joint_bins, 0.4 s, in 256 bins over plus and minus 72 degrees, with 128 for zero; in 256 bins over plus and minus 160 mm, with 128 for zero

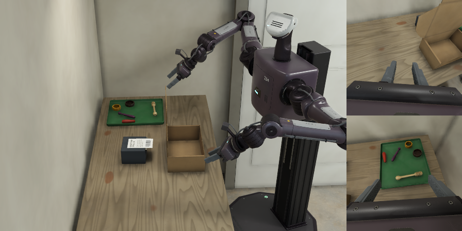R joints 49 118 -48 138 -48 -19 -44, 429 -441 193, 68 -24 -69, -33 -94 1, 110. L joints 64 94 -57 121 -45 15 -95, 504 283 214, 57 -51 -64, -67 -74 0, 36. Torso joints 653. Base. Camera 1085 1585 1241, -27 -82 -51, -95 32 -1

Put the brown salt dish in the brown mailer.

124 121 132 124 122 123 134 162 128 128 128 127 128 128 128 83 128 128 128 128
